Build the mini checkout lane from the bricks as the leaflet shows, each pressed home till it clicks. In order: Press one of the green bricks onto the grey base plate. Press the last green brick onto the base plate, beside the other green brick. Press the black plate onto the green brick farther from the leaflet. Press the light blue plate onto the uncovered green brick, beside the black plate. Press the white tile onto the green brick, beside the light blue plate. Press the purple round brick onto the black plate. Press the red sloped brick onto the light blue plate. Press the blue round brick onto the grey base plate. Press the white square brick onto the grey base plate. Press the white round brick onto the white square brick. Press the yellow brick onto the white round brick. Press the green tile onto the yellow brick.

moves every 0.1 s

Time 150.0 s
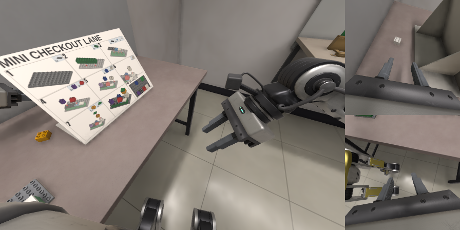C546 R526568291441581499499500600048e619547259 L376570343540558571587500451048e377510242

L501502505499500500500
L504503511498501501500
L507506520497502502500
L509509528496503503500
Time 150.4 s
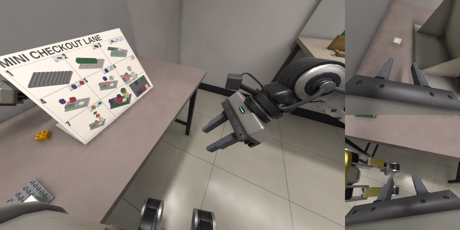C546 R526568291441581499499500600048e619547259 L378571349540561569586500449048e377512247

L511511531495504503500
L511510531495504503500
L509509530496503503500
L507509529497502503500
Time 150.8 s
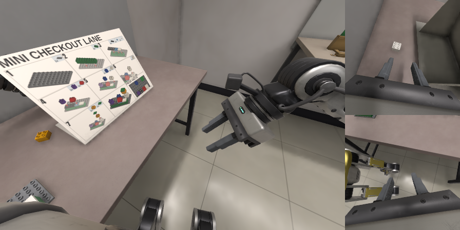C546 R526568291441581499499500600048e619547259 L383576362541567561583500444048e377529259

L507508529497501504500
L508508530496502504500
L509509531495503504500
L509509528496503503500
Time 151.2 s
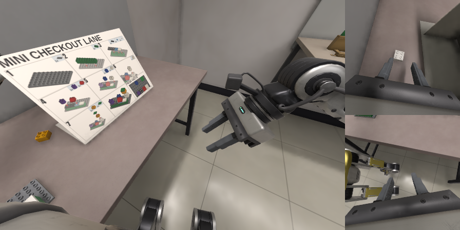C546 R526568291441581499499500600048e619547259 L386580375540573555581500441048e386547276

L508507523497502503500
L505505516498501503500
L503503511499501502500
L501501505
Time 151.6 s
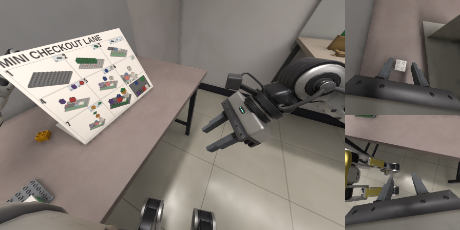C546 R526568291441581499499500600048e619547259 L389582383539576551579500439048e394546288

L500500502
L500500501500500500500
hold
hold
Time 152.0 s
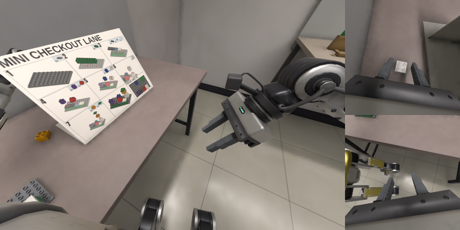C546 R526568291441581499499500600048e619547259 L389582383539577551579500439048e395546288

L500503499
L500507499
L500511500
L500513500
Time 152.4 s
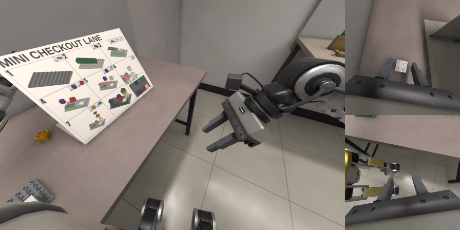C546 R526568291441581499499500600048e619547259 L389585383539577551579500439048e395547288

L500512500
L500508500
L500503500
hold
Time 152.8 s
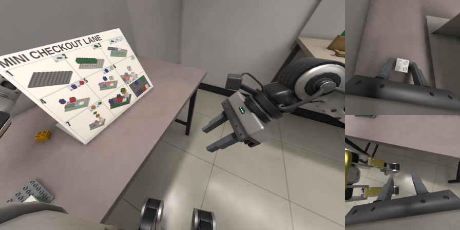C546 R526568291441581499499500600048e619547259 L389589383539576551579500439048e395549288

L500500500500500500460
L500500500500500500460
L500500500500500500460
L500500500500500500490
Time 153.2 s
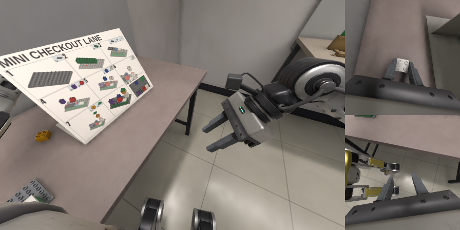C546 R526568291441581499499500600048e619547259 L389589383539576551579500439030e395549288

L500499500500500500490
L499496498500500500490
L498491494
L496486485500498500500
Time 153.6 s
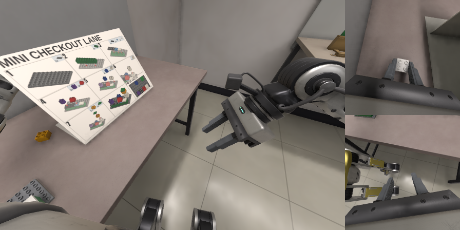C546 R526568291441581499499500600048e619547259 L388585380538577552580500440030e391548283

L494482475500497500500
L492481466500497500500
L491481462500497499500
L491481462500497499500
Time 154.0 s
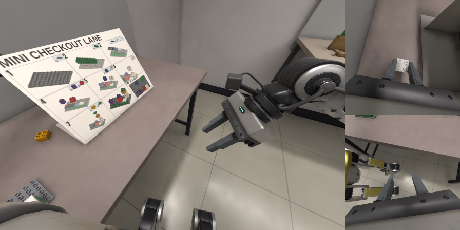C546 R526568291441581499499500600048e619547259 L385578366536576554583501444030e381542269

L493482465500498499500
L496486474499498500500
L497492483
L498497492
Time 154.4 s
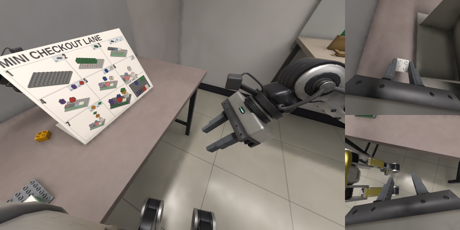C546 R526568291441581499499500600048e619547259 L383573356534577554584500446030e376522256

hold
hold
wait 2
B500500503
B500500510
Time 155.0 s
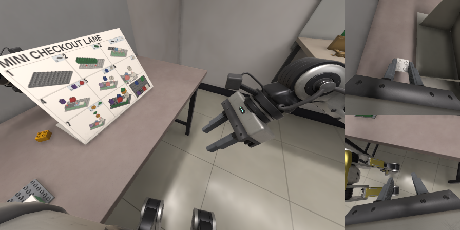C546 R526568291441581499499500600048e619547259 L383572356534577554584500446030e376521256

B500500520
L499500499 B500500531
R499500500 B500500541
L499500499 B500500550
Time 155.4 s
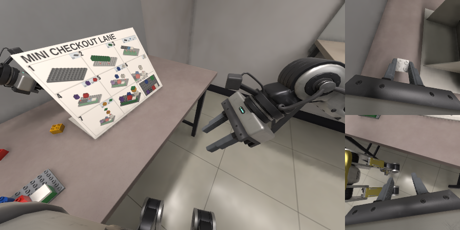C546 R526568291441581499499500600048e619547259 L383572356534577554584500446030e376521256

B500500557
B500500564
L499500500500499500500 B500500569
B500500574
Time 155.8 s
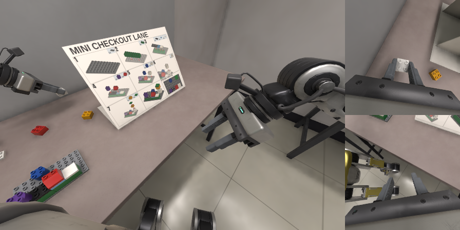C546 R526568291441581499499500600048e619547259 L383572356534577554585500447030e376520255

L500500499 B500500576
B500500577
B500500577
B500500576
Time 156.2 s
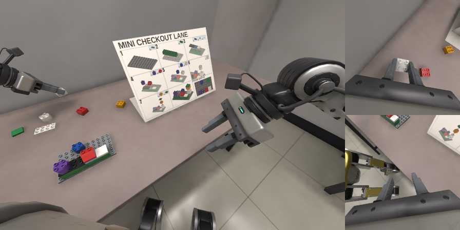C546 R526568291441581499498501600048e619547259 L383572355534577554585500447030e376520255

B500500572
B500500567
B500500561
B500500554
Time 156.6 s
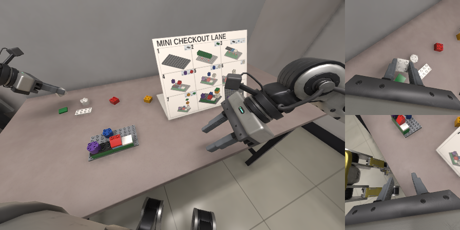C546 R526568291441581499498501600048e619547259 L383572355534577554585500447030e377520255

L501500501 B500500545
B500500536
B500500526
B500500516
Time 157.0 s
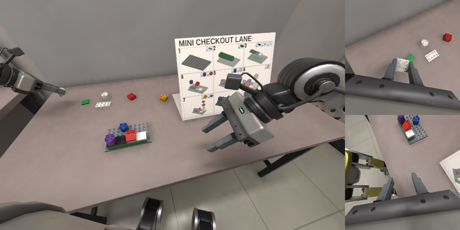C546 R526568291441581499499500600048e619547259 L383573356534577554585500447030e377520255

R501500500 L502500501
hold
L501500500500501500500
hold
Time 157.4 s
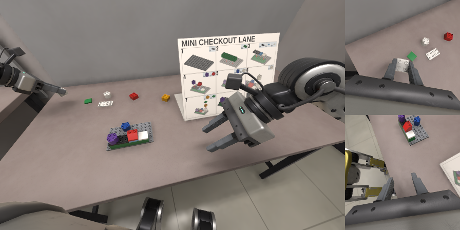C546 R526568291441581499499500600048e619547259 L383573356534577554584500446030e376521256

hold
L509498497500502500500
L520496493500505500500
L534494487500508500500
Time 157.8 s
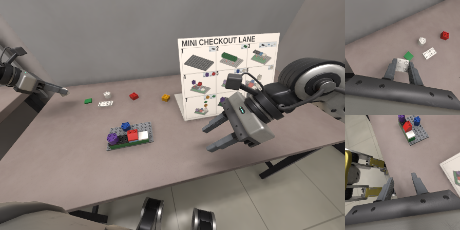C546 R526568291441581499499500600048e619547259 L388572354536577553582500443030e377518255

L545493483500511500500
L551494481500512500500
L552497481500513499500
L552499481500513499500
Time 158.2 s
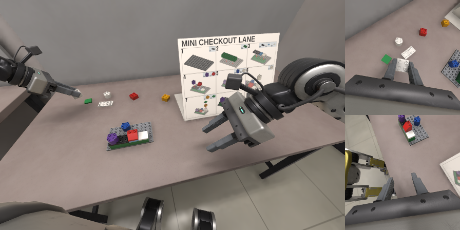C546 R526568291441581499499500600048e619547259 L409569346545577546571500430030e377512251

L552500481500513500500
L552501481500513500500
L552503481499513499500
L552505481499513499500
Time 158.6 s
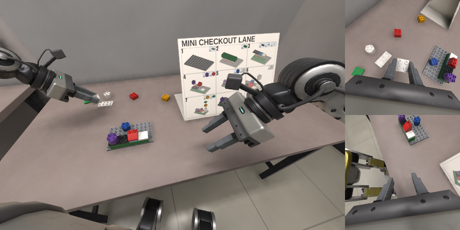C546 R526568291441581499499500600048e619547259 L432570338553577536556500417030e377513252

L552506481500512500500
L548507482500512500500
L544507483500511499500
L543509483500510499500e508575520
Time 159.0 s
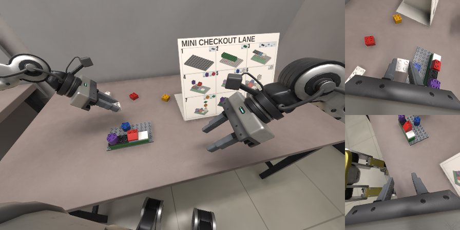C546 R526568291441581499499500600048e619547259 L454573330559577525540500408030e377529259

L546511483500511500500e516573524
L546515484500511500500
L539519486500510500500
L526519490500506500500
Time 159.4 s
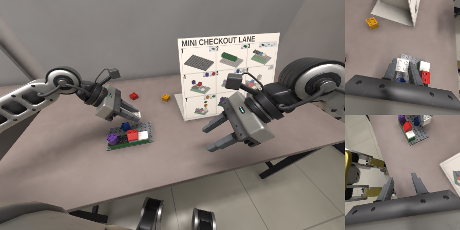C546 R526568291441581499499500600048e619547259 L472580323562577516525500403030e385554269

L512515495500503500500
L503510498
hold
hold
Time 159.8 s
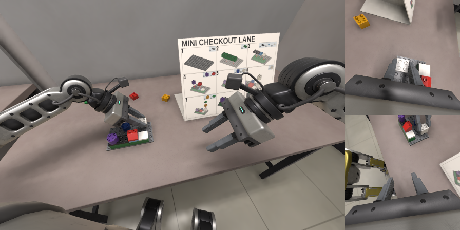C546 R526568291441581499499500600048e619547259 L476584321562577514522500402030e386557269

hold
L499501501
L499503502
L500504501
L500503500
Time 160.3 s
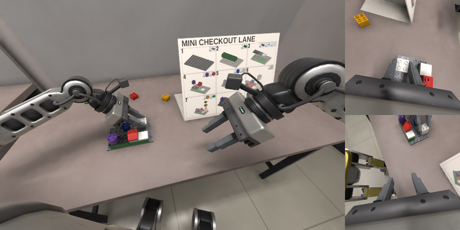C546 R526568291441581499499500600048e619547259 L475585322562577514522500402030e386558269

L500502500
L500503500
L500506500
L499508499
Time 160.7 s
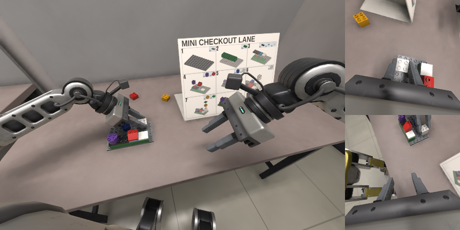C546 R526568291441581499499500600048e619547259 L476586322563576514522500402030e386558269

L499512498499500502500
L499515497
L500511498
L500511498498500502500
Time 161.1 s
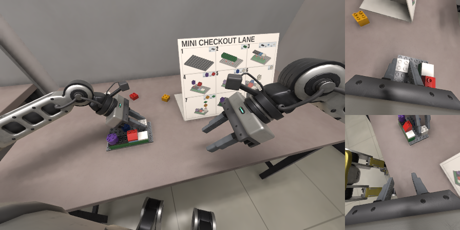C546 R526568291441581499499500600048e619547259 L475587322563576515522501403030e386558269

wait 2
L500506499499500501500
L500501500499500500518
L500500500
hold
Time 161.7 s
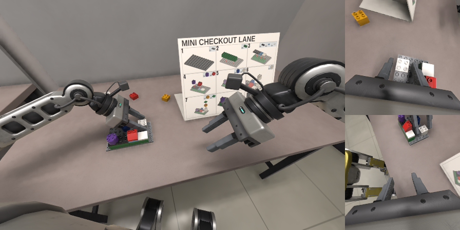C546 R526568291441581499499500600048e619547259 L475587321563576514522500403048e386558268

hold
L500499500
L500492500
L499483501
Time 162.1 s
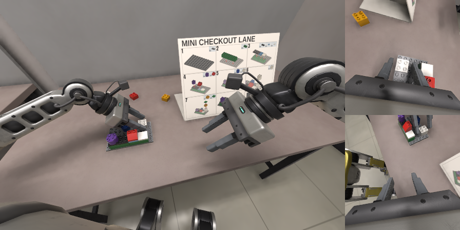C546 R526568291441581499499500600048e619547259 L475586321563576514522500403048e386557269

L494474505500498500500
L487470512500495500500
L476475523500490500500
L466483533500486500500
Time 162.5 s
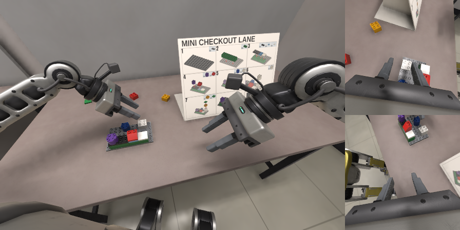C546 R526568291441581499499500600048e619547259 L469574327561577519531500405048e384552270

L462489537500485500500
L460493538500484500500
L459497539501483500500
L459499539501484500500
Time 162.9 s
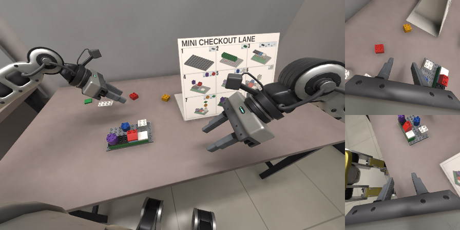C546 R526568291441581499499500600048e619547259 L452571344555576534553500415048e382547268

L459501539500484500500
L459504538500483501500
L459507538500483501500
L460509537500484500500
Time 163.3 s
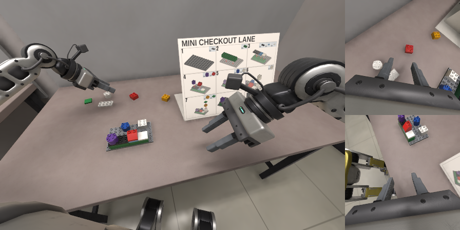C546 R526568291441581499499500600048e619547259 L433572361545577546572500431048e384549271

L465514532500486500500
L472519525500489501500
L484518515501494501500
L494514506
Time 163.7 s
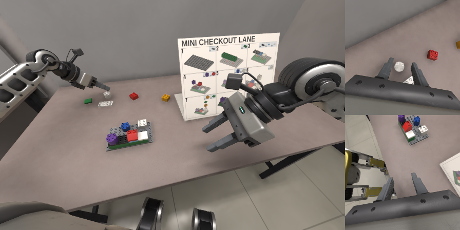C546 R526568291441581499499500600048e619547259 L421579372537577553582500443048e387552274

L499508501500499500500
hold
hold
L500500500
L500501500
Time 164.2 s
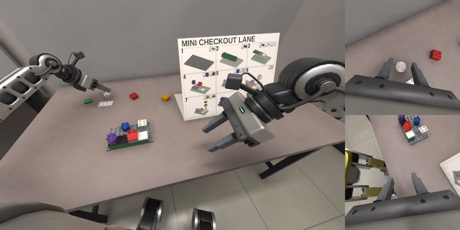C546 R526568291441581499499500600048e619547259 L421581372536577553583500444048e387553274

L500504500
L500508500
L500513500
L500516500
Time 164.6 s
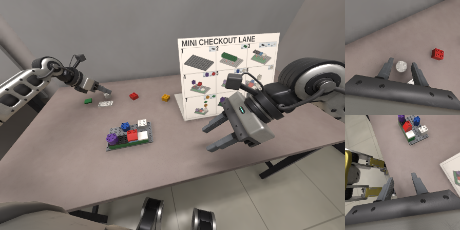C546 R526568291441581499499500600048e619547259 L421584373536577553583500444048e387554273

L500513500
L500508500
hold
hold
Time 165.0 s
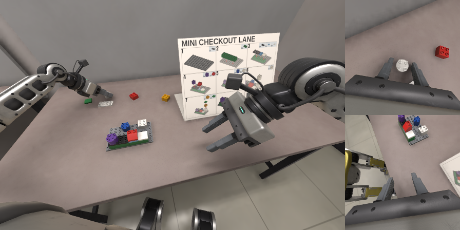C546 R526568291441581499499500600048e619547259 L421588372536577553583500444048e387555273

L500500500500500500460
L500500500500500500460
L500500500500500500463
hold
L501499500
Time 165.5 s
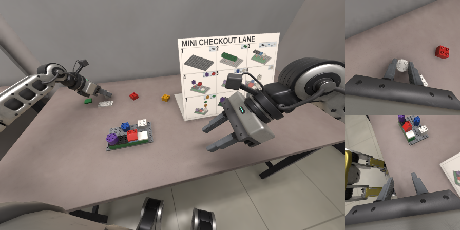C546 R526568291441581499499500600048e619547259 L421588372536577553583500444030e387555273

L501494499
L503488497500501500500
L510481491500504500500
L518477484500508500500
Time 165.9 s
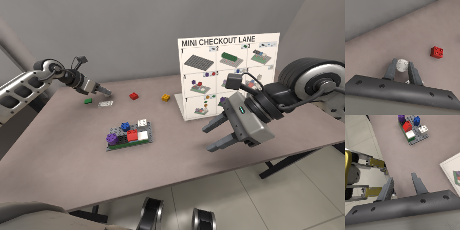C546 R526568291441581499499500600048e619547259 L423583371538577552581500442030e386553272

L529478474500512500500
L536481467500514500500
L540486463500515500500
L541489462500516499500
